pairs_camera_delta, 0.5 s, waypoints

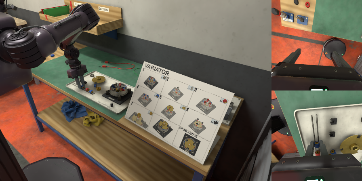R -336 -30 1185, 14 88 45, 60 -44 67, 19. L -795 -352 1202, 0 83 55, 86 29 -43, 110. Base. Camera 661, 0 -83 -56

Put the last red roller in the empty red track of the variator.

R: position x=+0 y=+0 z=+0 grip=+10 | L: position x=+0 y=+0 z=+0 | base forward=+0 left=+0 turn_left=+0.0
